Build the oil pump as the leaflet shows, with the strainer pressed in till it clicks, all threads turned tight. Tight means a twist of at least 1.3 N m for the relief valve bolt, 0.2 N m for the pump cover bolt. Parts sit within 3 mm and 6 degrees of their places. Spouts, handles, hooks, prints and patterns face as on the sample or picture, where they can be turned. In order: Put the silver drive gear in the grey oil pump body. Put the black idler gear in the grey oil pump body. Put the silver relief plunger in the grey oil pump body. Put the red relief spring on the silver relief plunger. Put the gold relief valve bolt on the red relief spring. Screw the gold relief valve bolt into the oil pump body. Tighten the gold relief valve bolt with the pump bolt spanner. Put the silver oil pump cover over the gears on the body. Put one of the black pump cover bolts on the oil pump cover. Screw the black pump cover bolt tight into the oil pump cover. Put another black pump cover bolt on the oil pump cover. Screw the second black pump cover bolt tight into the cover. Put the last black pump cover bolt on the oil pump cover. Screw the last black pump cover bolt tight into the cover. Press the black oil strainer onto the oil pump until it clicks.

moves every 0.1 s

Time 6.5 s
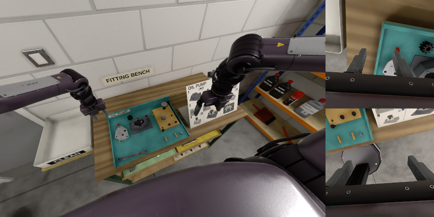C552 R555608327497600500597503526110e614518283 L407643341500600500588500547052e397541273

R506501504500507506500e509511493
R506503505500508506500e510513493
R505504505500509507500e510516493
R503506505499509509500e511519493 L499499499
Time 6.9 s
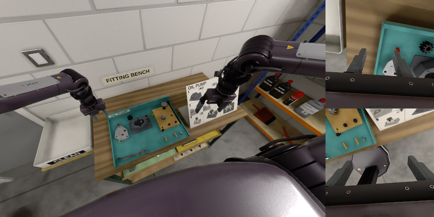C552 R557609330486599500598514513110e619525279 L407643341500600500588500547052e396541273

R500508504498509510500e511523494
R498510504498509511500e509526495
R494511504498508512500e508528496
R489513503497506512500e506533501
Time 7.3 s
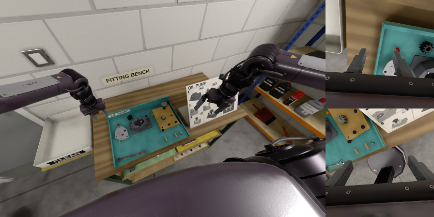C552 R556614333469595500595531499110e624536276 L407643341500600500588500547052e396541273

R483515502496505512500e503539506
R476516502495504512500e501541509
R470516501495502512500e497542512
R465517499495500512500e493540516
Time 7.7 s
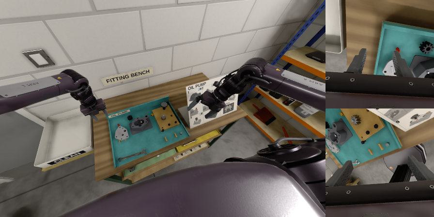C552 R546622335451587495587548490110e624553279 L407644341500600500588500547052e396542273

R457513500496497511500e487538523
R453513497496495510500e482535528
R450512495496493508500e478530530
R449510494497491506500e474524533
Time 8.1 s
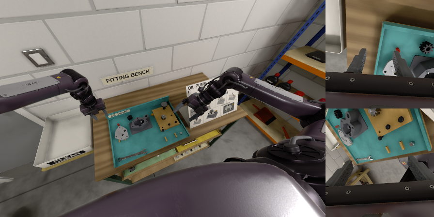C552 R525628334439578484579560492110e617567289 L407643341500600500588500547052e396541273

R449508493498490504500e470518535
R451507491499489502500e467511536
R454506489500488500500e465504536
R459506489501487497500e463497535
